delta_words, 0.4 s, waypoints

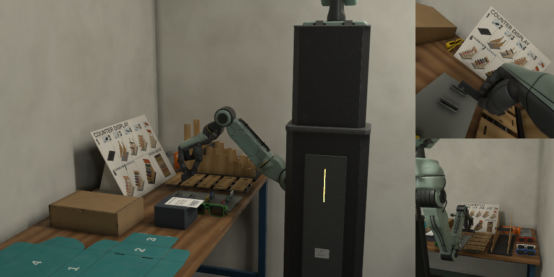R -79 561 1994, -8 100 2, -94 -8 32, 1, tips 20 43 148, 30 63 149, 8 62 149, -14 50 72. Base. Camera 656, 0 21 98, 100 1 0

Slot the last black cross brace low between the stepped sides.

R right 61 up 33 away 74 tipaway 0 close 1t501520493i498491497m499490495r500501497 B500500500
